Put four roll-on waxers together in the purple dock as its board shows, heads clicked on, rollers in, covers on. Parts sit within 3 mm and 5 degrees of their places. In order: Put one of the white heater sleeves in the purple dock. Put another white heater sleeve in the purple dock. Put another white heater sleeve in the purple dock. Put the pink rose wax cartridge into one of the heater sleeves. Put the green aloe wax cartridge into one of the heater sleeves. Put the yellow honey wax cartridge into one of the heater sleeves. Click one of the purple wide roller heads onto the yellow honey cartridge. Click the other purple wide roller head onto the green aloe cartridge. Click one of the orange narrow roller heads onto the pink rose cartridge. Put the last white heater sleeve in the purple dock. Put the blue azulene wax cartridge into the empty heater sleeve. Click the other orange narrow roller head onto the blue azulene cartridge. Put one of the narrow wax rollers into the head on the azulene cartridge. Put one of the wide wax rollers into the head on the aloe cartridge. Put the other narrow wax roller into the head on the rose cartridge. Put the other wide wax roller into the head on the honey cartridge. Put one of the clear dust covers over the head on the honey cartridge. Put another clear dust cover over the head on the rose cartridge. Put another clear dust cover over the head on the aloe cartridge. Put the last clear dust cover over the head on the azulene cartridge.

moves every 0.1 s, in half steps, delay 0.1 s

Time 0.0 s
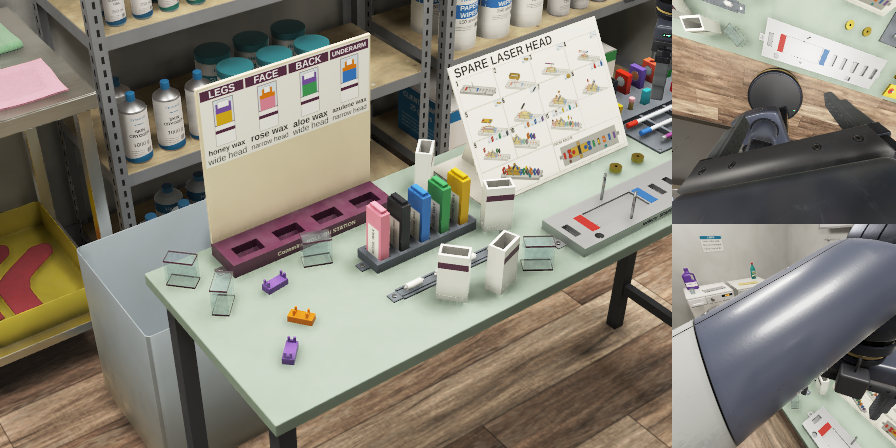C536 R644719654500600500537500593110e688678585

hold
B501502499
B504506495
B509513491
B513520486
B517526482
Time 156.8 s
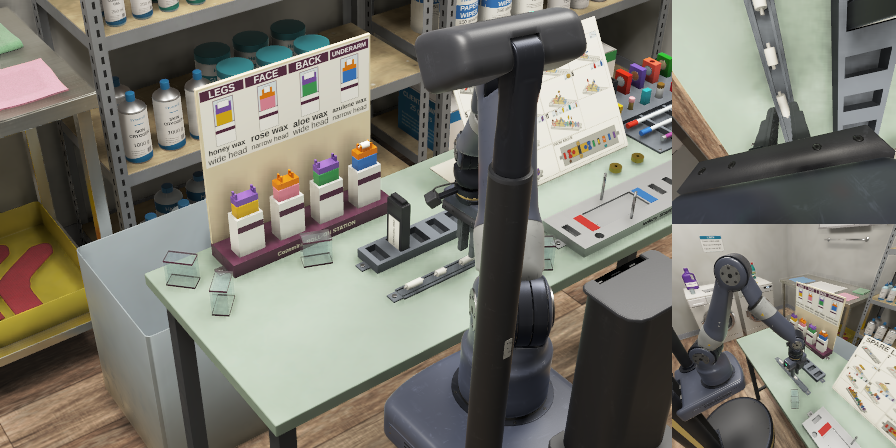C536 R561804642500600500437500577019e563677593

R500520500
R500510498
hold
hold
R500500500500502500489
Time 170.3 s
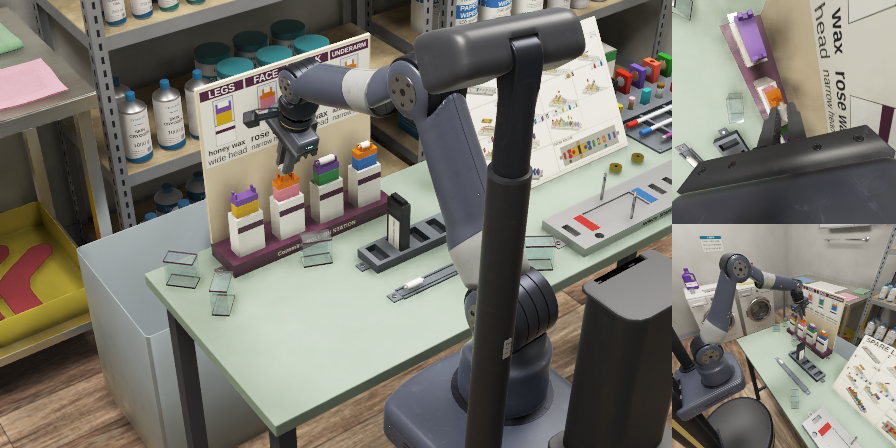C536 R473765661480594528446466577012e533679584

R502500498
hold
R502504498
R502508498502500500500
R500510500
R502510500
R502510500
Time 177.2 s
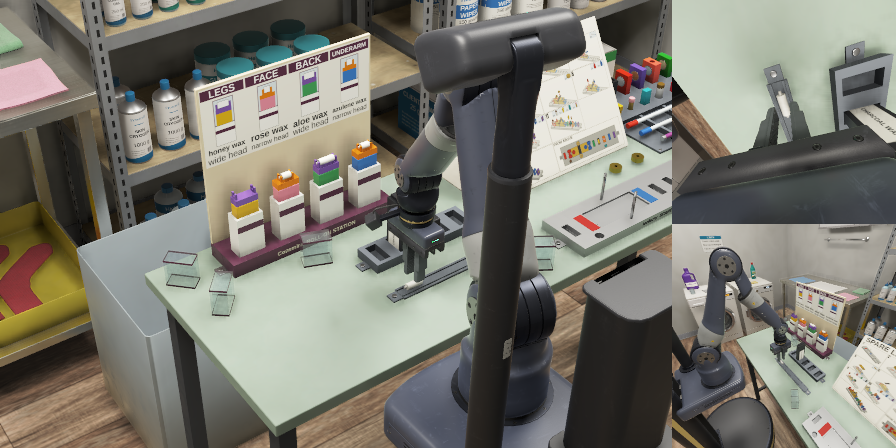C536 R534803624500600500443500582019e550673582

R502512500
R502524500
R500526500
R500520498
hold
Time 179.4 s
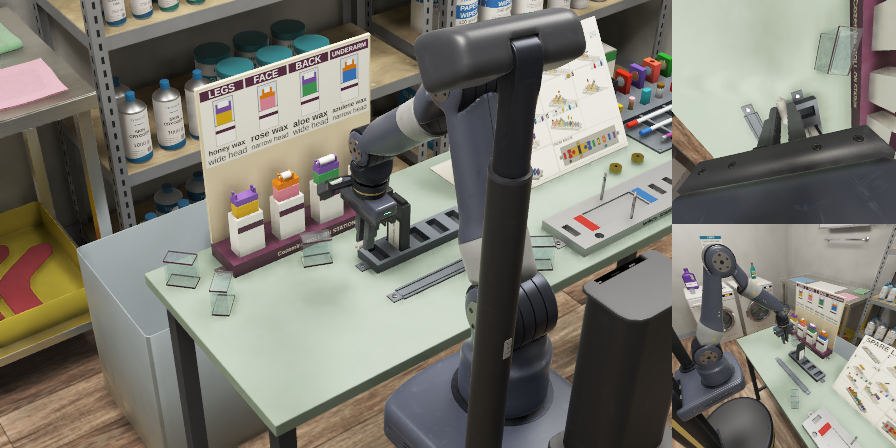C536 R509788631494599510443488581012e546671575

R406450527509500507500
R405448529509500507500
R407450529509500507500
R406450527509500507500
R408448526509500507500
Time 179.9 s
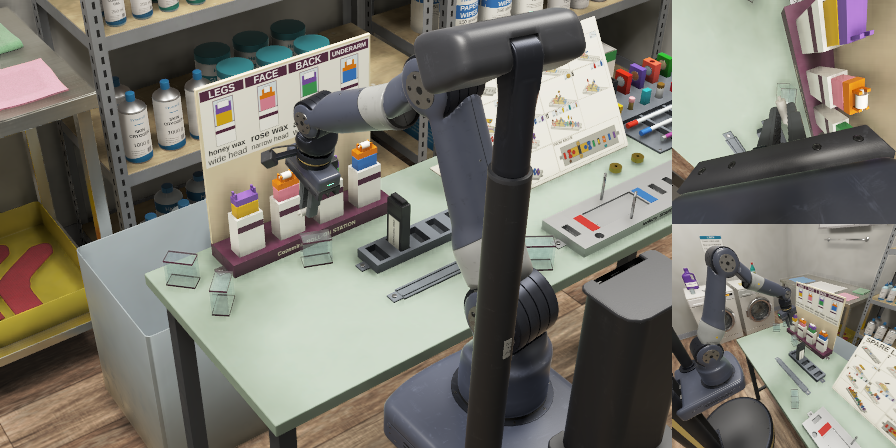C536 R482774639488598518444478580012e538673575

R408450526509500507500
R410456526509500507500
R420470523509500507500
R434484520509500507500
R461502512507500505500
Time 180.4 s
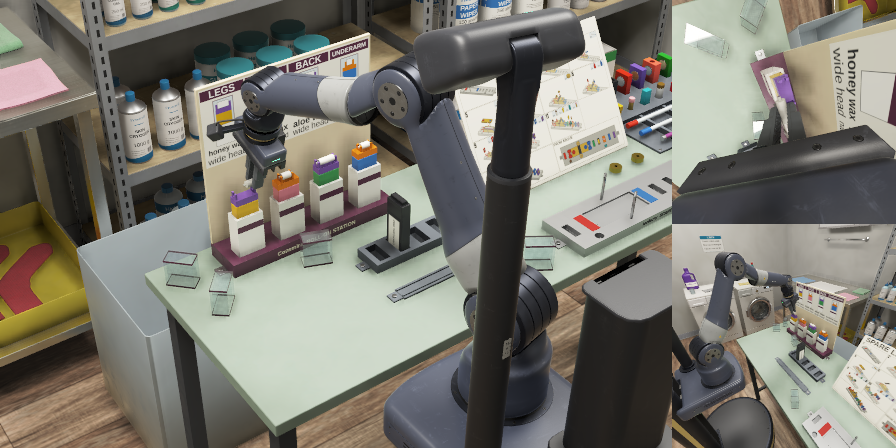C536 R458763646483595526446469578012e528678578

R485512506504500504500
R498512500
R504506500
R504502500
hold
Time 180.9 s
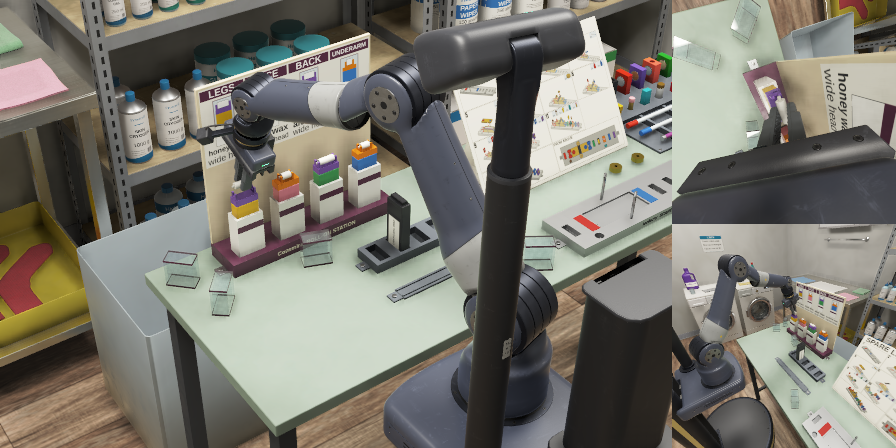C536 R454765647481594528446466577012e525680579

hold
R504504500
R506508499
R506510499
R504508500
R502510500
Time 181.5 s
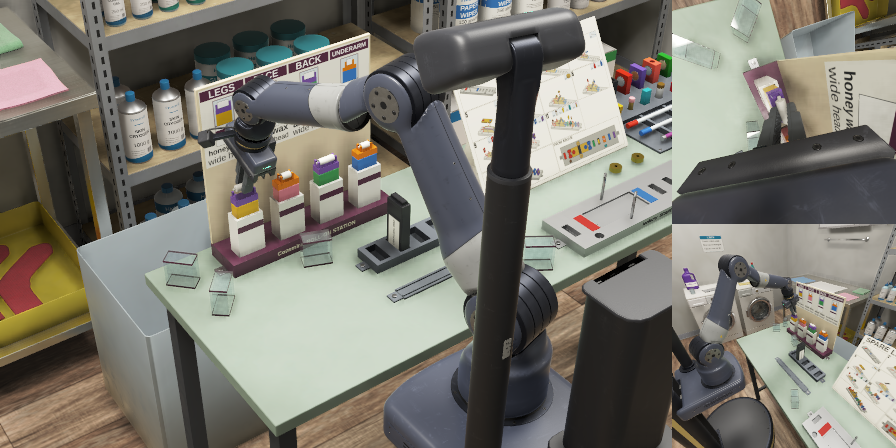C536 R455767647481594528446466577012e525680579

R502510498
R502510498
R502508500
R502504500
hold
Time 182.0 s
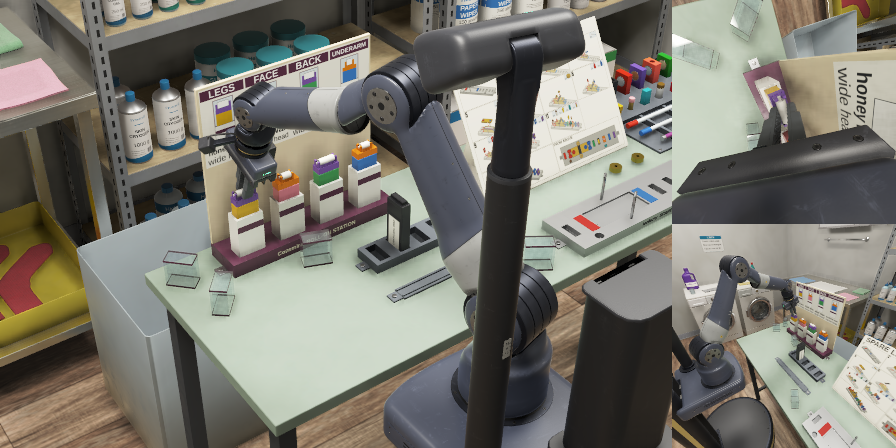C536 R454770647481594528446466577012e524681580

hold
R502500500500500498510
hold
hold
hold
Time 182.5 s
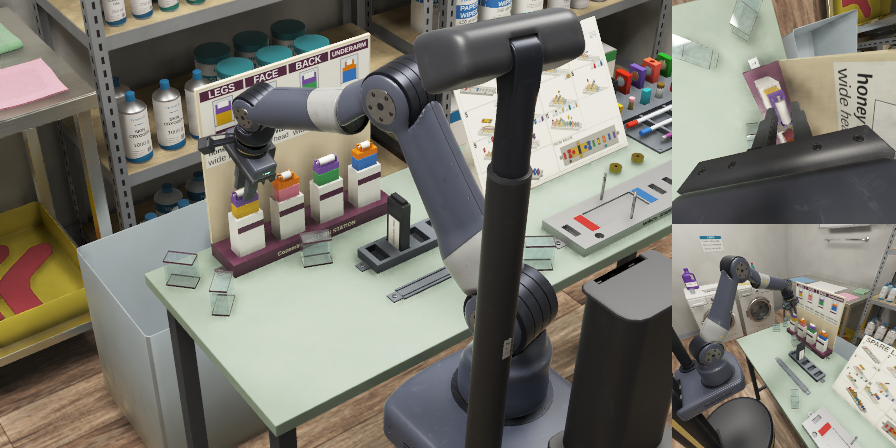C536 R454770647481594528446466577022e524681580

hold
hold
hold
hold
R502482498
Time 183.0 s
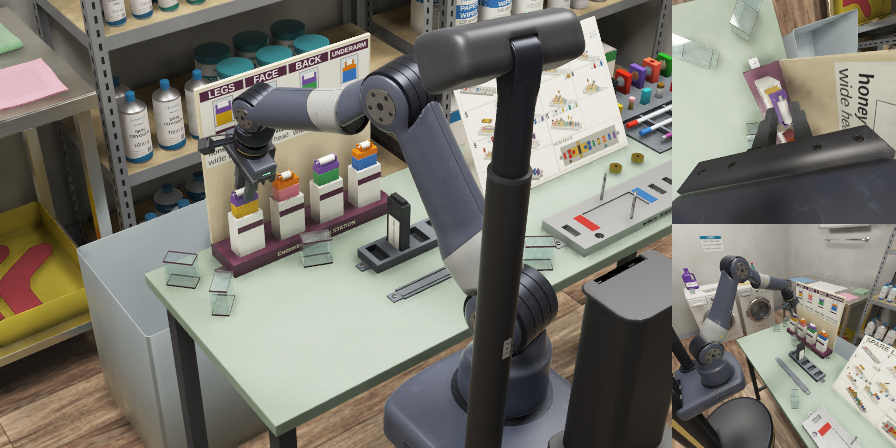C536 R454770647481594528446466577022e524682580

R502466496500502500540
R498462482496510500540
R494470464490520499540
R485488441484528500540
R479504424482530502537
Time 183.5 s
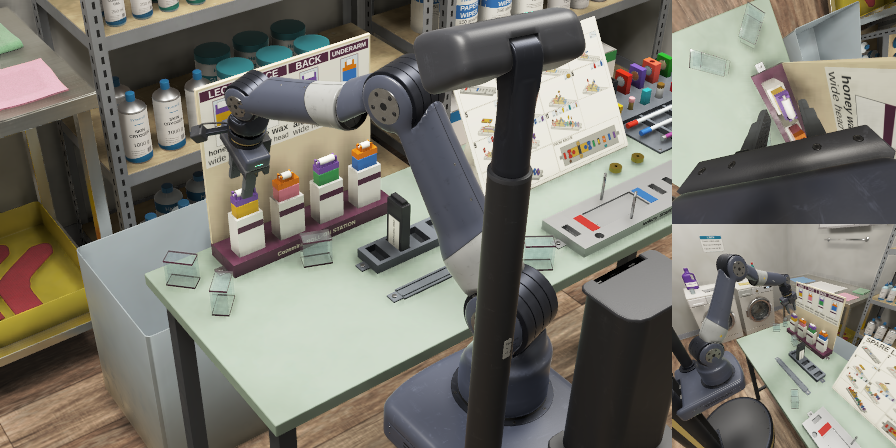C536 R453763642485596525455470584047e524680578

R476516412482532502500
R478524414482532502500
R481538422480530504500
R483550438483530506500
R486562451483532506500
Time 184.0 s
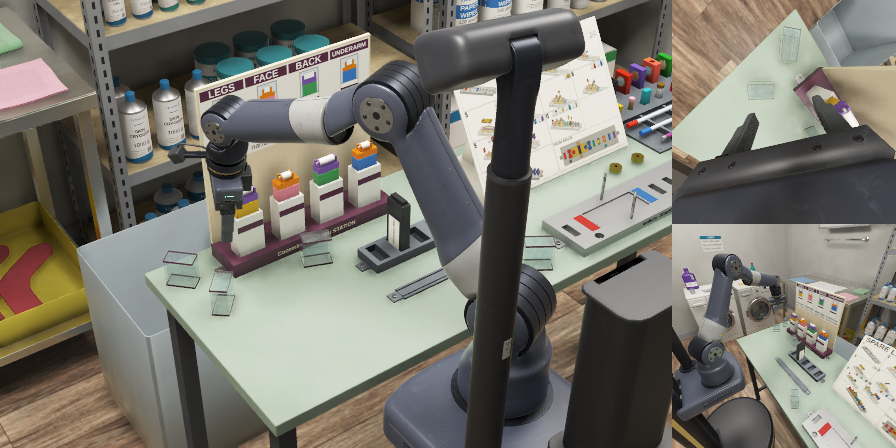C536 R447771620487598513483485597080e521680572

R490570463483530508500
R496570478485526508500
R499562488487522508500
R500546496493514505500
R502528498496506502500
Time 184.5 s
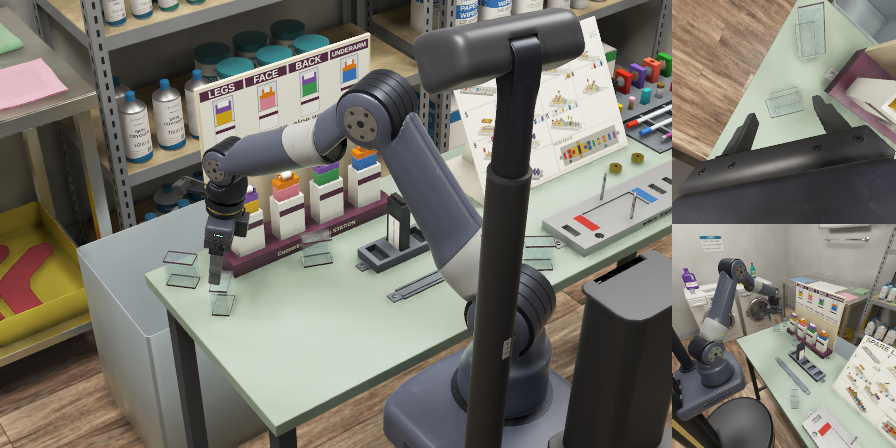C536 R444789613484599503508499600080e515684574

R502514500498502502500
R504506500
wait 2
R502498500
hold
R502500500
R502510500
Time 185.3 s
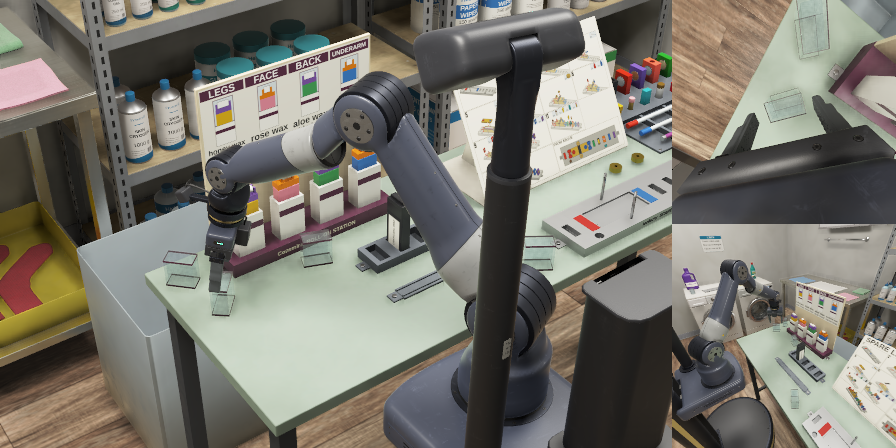C536 R444792613483598502510500600080e514686576

R502522500
R502532500
R502534500500500500484
R504530500
R504520500
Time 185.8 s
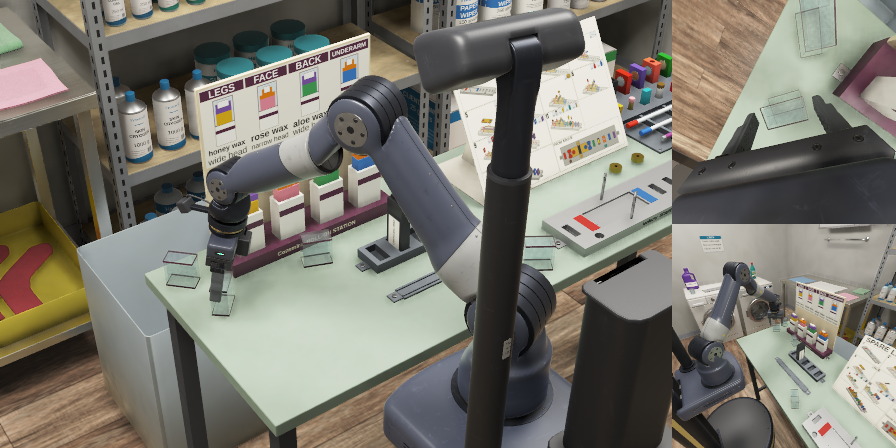C536 R444798613483599502509500600080e511689577

R502510500
hold
hold
R502496500500500500491
hold
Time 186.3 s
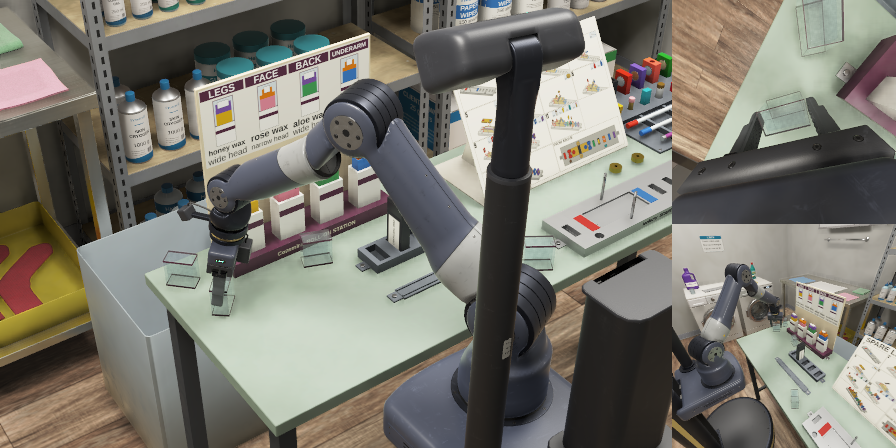C536 R444802613483599502509500600064e510690578

hold
hold
R506488497500502500496
R507474493500504500500
R517454488500514502500
R525438489500524502500
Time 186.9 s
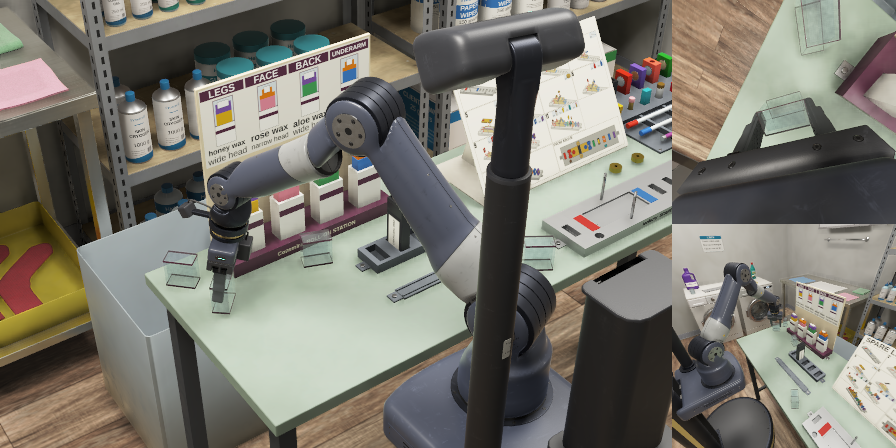C536 R445799612483599502511500599058e511689577

R530424501500530500500
R530420519500534498500
R529418539500534498500
R524418552500534500500
R521420562500534500500
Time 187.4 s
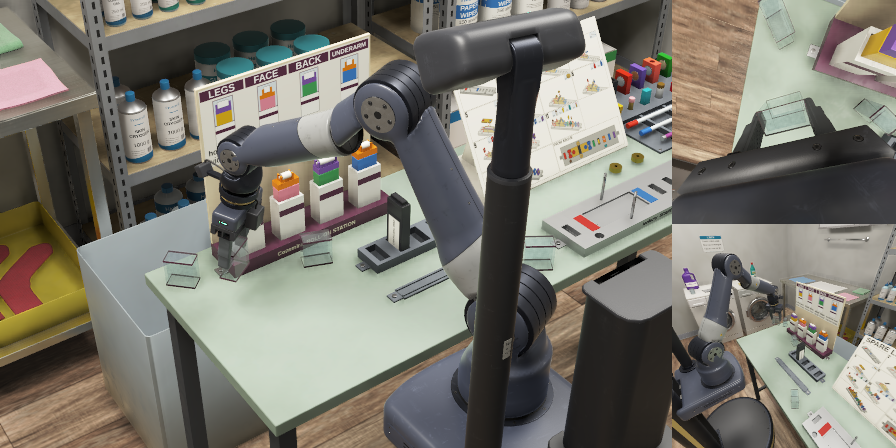C536 R452779615484599507538500592058e522679572

R522422566500534500500
R520426566500534500500
R518430566500534500500
R510444567500532500500
R502458568500532500500
